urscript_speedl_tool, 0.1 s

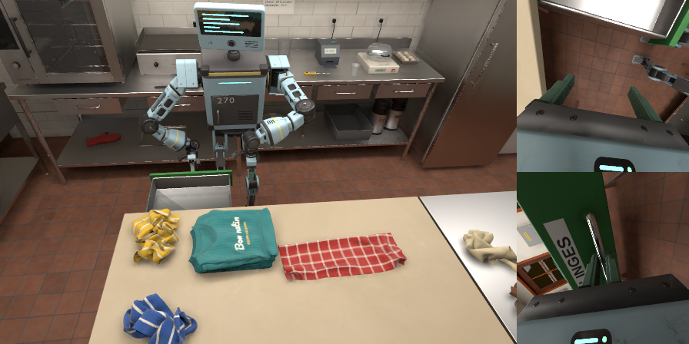R -355 1289 1388, 11 40 -91, -4 91 40, 12. L -10 1101 1226, 0 100 -1, -10 1 99, 97. Base. Camera 2004, 2 67 75, 100 -3 0

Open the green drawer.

speedl(in_tool([0.000, 0.010, -0.022, 0.00, 0.00, 0.00]), a=5) # right
rq_move(255) # right
speedl(in_tool([0.000, 0.000, 0.000, 0.00, 0.00, 0.00]), a=5) # left
rq_move(29) # left
set_base([0.000, 0.000, 0.00])
